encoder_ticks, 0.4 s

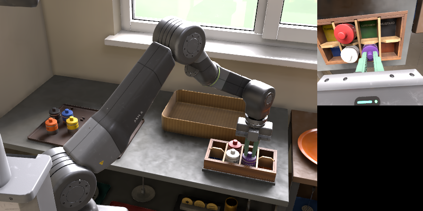R joints 45 59 61 0 59 -34, 460 -493 90, 0 0 -100, -19 -98 0, 14. Torso joints 479. Base. Camera -540 -289 858, 85 9 -51, 11 -99 0
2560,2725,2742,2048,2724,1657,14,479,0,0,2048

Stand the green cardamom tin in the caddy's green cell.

2560,2726,2741,2049,2725,1657,34,479,0,0,2048
